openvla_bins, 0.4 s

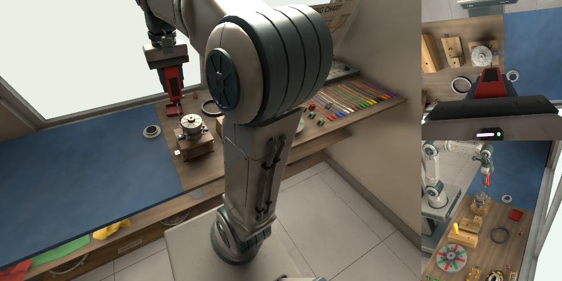R -120 -174 516, 2 65 76, -91 32 -25, 42. Camera 576, 0 -65 -76

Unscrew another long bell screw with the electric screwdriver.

129 120 119 128 128 128 73
